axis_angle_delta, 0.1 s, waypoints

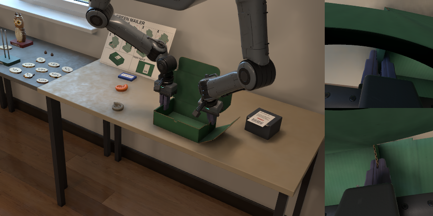R 258 -113 61, 38 0 -92, 0 -100 0, 2. L 229 119 63, 1 1 -100, -2 -100 -1, 9. Base. Camera -1133 -727 973, 73 46 -50, 55 -83 5

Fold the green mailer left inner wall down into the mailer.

right position: 0.0 0.0 0.0; rotation: 0.91 -0.11 -0.41 0.2; gripper: 0.0
left position: -0.2 -0.1 -1.5; rotation: -0.76 0.64 0.01 0.3; gripper: 0.9
base: 0.0 0.0 0.0
